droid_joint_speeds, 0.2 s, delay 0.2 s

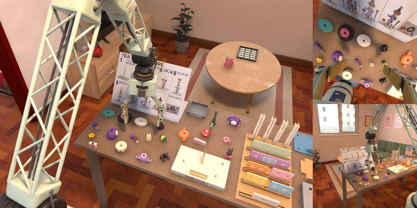R joints 3 32 116 -5 42 -16, 633 -55 100, -19 -4 -98, 28 -96 -1, 145. Torso joints 13. Camera -125 -415 956, 70 27 -66, 38 -92 3

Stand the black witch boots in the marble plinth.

[-0.01, 0.14, 0.01, -0.62, 0.23, -0.24, 0.57, 0.000]
